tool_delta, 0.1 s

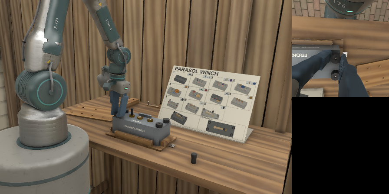R -118 370 1063, -6 100 6, -69 -8 72, 26. Base. Camera 465, 1 27 96, 100 -4 0

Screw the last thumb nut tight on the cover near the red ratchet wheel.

R494499500499495555495
